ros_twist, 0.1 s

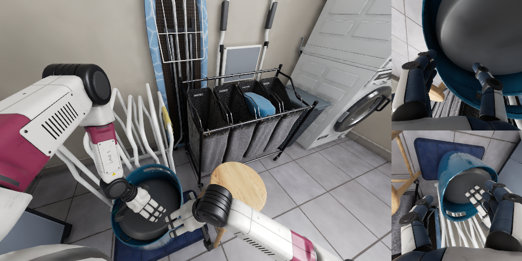R 454 133 565, -5 39 -92, -82 51 27, 99, tips 0 -58 145, 23 61 147, 0 59 147, -23 64 147. L 445 298 477, 16 -32 -93, 32 91 -26, 74, tips 0 43 151, 23 -48 152, 0 -48 152, -23 -51 153. Camera 343 36 1129, 67 32 -67, 43 -90 0

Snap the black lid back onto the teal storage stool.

right_twist: {linear: {x: 0.000, y: 0.000, z: 0.000}, angular: {x: 0.00, y: 0.00, z: 0.00}}
right_gripper: {position: 0.098}
right_thumb: {thumb_x: 0.000, thumb_y: 0.000, thumb_z: 0.000}
right_index: {index_x: 0.000, index_y: 0.000, index_z: 0.000}
right_middle: {middle_x: 0.000, middle_y: 0.000, middle_z: 0.000}
right_ring: {ring_x: 0.000, ring_y: 0.000, ring_z: 0.000}
left_twist: {linear: {x: 0.000, y: 0.000, z: 0.000}, angular: {x: 0.00, y: 0.00, z: 0.00}}
left_gripper: {position: 0.000}
left_thumb: {thumb_x: 0.000, thumb_y: -0.169, thumb_z: -0.117}
left_index: {index_x: 0.000, index_y: 0.049, index_z: -0.003}
left_middle: {middle_x: 0.000, middle_y: 0.046, middle_z: -0.003}
left_ring: {ring_x: 0.000, ring_y: 0.010, ring_z: 0.000}
